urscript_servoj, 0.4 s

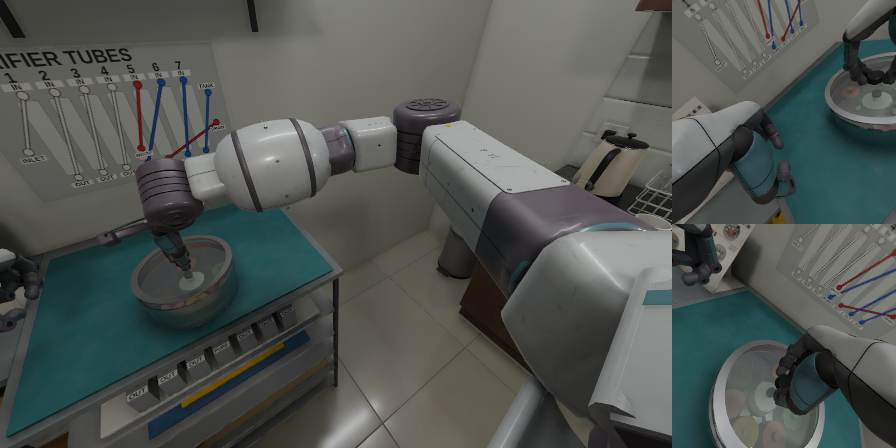R joints 116 39 -96 111 51 -72 76, 751 -50 980, 1 1 -100, 100 7 1, 20, tips 22 37 153, 33 78 154, 8 78 154. L joints 139 51 -123 107 73 -42 45, 772 200 1000, 0 0 -100, -94 35 0, 12, tips 24 -35 133, 26 -81 135, 9 -54 93. Torso joints 447. Base. Camera 198 -55 1415, 60 -50 -62, -64 -77 0
servoj([2.0281, 0.6869, -1.6714, 1.9388, 0.8915, -1.2582, 1.3231]) # right
rq_move(212) # right
set_thumb([0.022, 0.037, 0.153]) # right
set_index([0.033, 0.078, 0.154]) # right
set_middle([0.008, 0.078, 0.154]) # right
servoj([2.4253, 0.8915, -2.1447, 1.8736, 1.2662, -0.7299, 0.7920]) # left
rq_move(229) # left
set_thumb([0.024, -0.035, 0.133]) # left
set_index([0.026, -0.081, 0.135]) # left
set_middle([0.009, -0.054, 0.093]) # left
set_torso([0.447])
set_base([0.000, 0.000, 0.0000])

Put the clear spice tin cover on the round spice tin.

servoj([2.0092, 0.6811, -1.6900, 1.9439, 0.8625, -1.2493, 1.3468]) # right
rq_move(244) # right
set_thumb([0.024, 0.059, 0.146]) # right
set_index([0.032, 0.068, 0.152]) # right
set_middle([0.008, 0.068, 0.150]) # right
servoj([2.4196, 0.8907, -2.1468, 1.8727, 1.2618, -0.7266, 0.7949]) # left
set_index([0.025, -0.081, 0.135]) # left
set_torso([0.449])
